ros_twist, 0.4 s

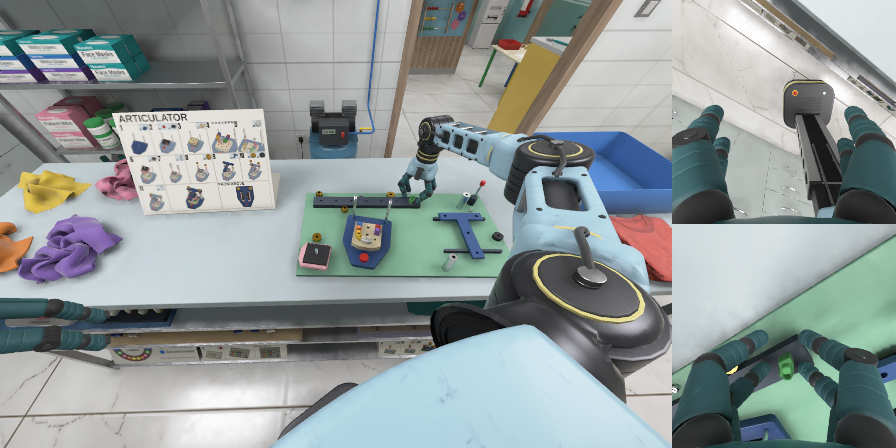R 462 -577 39, -2 4 -100, -91 -42 0, 28, tips 19 -22 131, 19 22 131, -19 23 131, -19 -23 131. L 350 216 275, 0 0 -100, 0 -100 0, 112, tips 19 66 131, 19 -66 131, -19 -66 131, -19 66 131. Base. Head -33 50. Camera 118 -44 574, 54 -35 -76, -55 -84 0

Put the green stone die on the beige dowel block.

right_twist: {linear: {x: -0.005, y: 0.009, z: 0.041}, angular: {x: 0.06, y: 0.02, z: 0.00}}
right_gripper: {position: 0.028}
right_thumb: {thumb_x: 0.000, thumb_y: 0.000, thumb_z: 0.000}
right_index: {index_x: 0.000, index_y: 0.000, index_z: 0.000}
right_middle: {middle_x: 0.000, middle_y: 0.000, middle_z: 0.000}
right_ring: {ring_x: 0.000, ring_y: 0.000, ring_z: 0.000}
left_twist: {linear: {x: 0.000, y: 0.000, z: 0.000}, angular: {x: 0.00, y: 0.00, z: 0.00}}
left_gripper: {position: 0.112}
left_thumb: {thumb_x: 0.000, thumb_y: 0.000, thumb_z: 0.000}
left_index: {index_x: 0.000, index_y: 0.000, index_z: 0.000}
left_middle: {middle_x: 0.000, middle_y: 0.000, middle_z: 0.000}
left_ring: {ring_x: 0.000, ring_y: 0.000, ring_z: 0.000}
cmd_vel: {linear: {x: 0.000, y: 0.000}, angular: {z: 0.000}}
head: {pan: 0.00, tilt: 0.00}
